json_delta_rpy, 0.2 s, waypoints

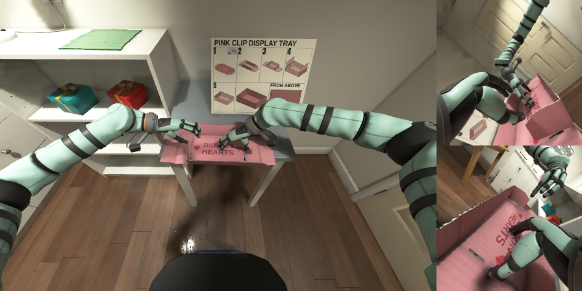R 530 -60 813, 1 2 -100, 5 100 2, 81, tips 13 -6 103, 18 89 104, 4 89 105. L 517 92 891, 5 -58 -81, -7 81 -58, 42, tips 13 -12 105, 18 -67 105, 4 -67 105. Base. Head 0 39. Camera 197 0 1266, 61 0 -79, 0 -100 0

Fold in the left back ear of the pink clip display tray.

{"right": {"position": {"x": -1.1, "y": -0.9, "z": -7.9}, "rotation": {"roll": -1.4, "pitch": 0.5, "yaw": 0.1}, "thumb": {"thumb_x": 0.7, "thumb_y": 0.1, "thumb_z": 0.1}, "index": {"index_x": 0.0, "index_y": 0.1, "index_z": 0.0}, "middle": {"middle_x": 0.1, "middle_y": -2.0, "middle_z": 1.0}}, "left": {"position": {"x": 37.0, "y": 10.9, "z": -0.9}, "rotation": {"roll": 0.0, "pitch": 0.1, "yaw": 0.0}, "thumb": {"thumb_x": 0.4, "thumb_y": -0.4, "thumb_z": 0.0}, "index": {"index_x": 0.0, "index_y": -0.2, "index_z": 0.0}, "middle": {"middle_x": 0.0, "middle_y": -0.2, "middle_z": 0.0}}, "base": {"forward": -0.2, "left": 0.1, "turn_left": 0.0}}
